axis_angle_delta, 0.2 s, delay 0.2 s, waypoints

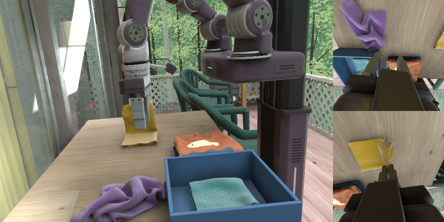R 420 -80 131, -8 -8 -99, 0 -100 8, 8. L 395 306 176, -1 0 -100, -18 -98 0, 52. Base. Camera 368 963 373, -6 -96 -26, -99 8 -8

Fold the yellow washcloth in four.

right position: -0.3 1.6 -0.1; rotation: -1.00 -0.02 0.00 3.2; gripper: 0.5
left position: 0.0 -0.1 0.1
base: 0.0 0.0 0.0
